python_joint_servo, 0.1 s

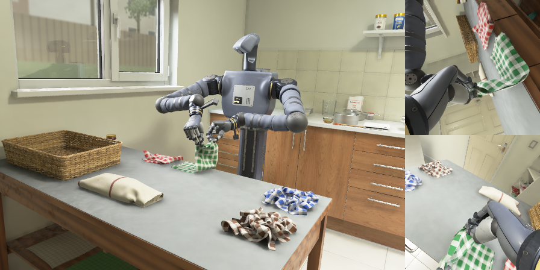R joints 65 33 -71 108 41 -70 75, 562 -27 140, 2 32 -95, 100 6 4, 0, tips 16 34 123, 23 45 124, 6 44 124, -10 43 56, -22 42 51. L joints 66 25 -104 131 -15 -82 19, 454 -16 135, 89 19 -42, -24 97 -6, 0, tips 12 -40 124, 24 -49 125, 7 -52 127, -10 -43 56, -22 -41 51. Torso joints 681. Base. Camera 1751 603 463, -87 -45 -21, -47 88 4
right.servo_j([1.128, 0.581, -1.232, 1.891, 0.717, -1.222, 1.304])
right.gripper.move(0.000)
right.move_thumb(0.016, 0.034, 0.123)
right.move_index(0.023, 0.045, 0.124)
right.move_middle(0.006, 0.044, 0.124)
right.move_ring(-0.010, 0.043, 0.056)
right.move_little(-0.022, 0.042, 0.051)
left.servo_j([1.154, 0.437, -1.818, 2.283, -0.262, -1.431, 0.333])
left.gripper.move(0.000)
left.move_thumb(0.012, -0.040, 0.124)
left.move_index(0.024, -0.049, 0.125)
left.move_middle(0.007, -0.052, 0.127)
left.move_ring(-0.010, -0.043, 0.056)
left.move_little(-0.022, -0.041, 0.051)
torso.move(0.681)
base.move(0.000, 0.000, 0.000)

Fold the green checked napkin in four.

right.servo_j([1.075, 0.663, -1.228, 1.909, 0.724, -1.104, 1.305])
right.move_thumb(0.020, 0.068, 0.106)
right.move_index(0.017, 0.029, 0.115)
right.move_middle(0.004, 0.029, 0.114)
right.move_little(-0.021, 0.041, 0.051)
left.servo_j([1.163, 0.323, -1.850, 2.208, -0.209, -1.508, 0.261])
left.move_thumb(0.020, -0.080, 0.102)
left.move_index(0.017, -0.030, 0.115)
left.move_middle(0.004, -0.030, 0.113)
left.move_little(-0.021, -0.041, 0.051)
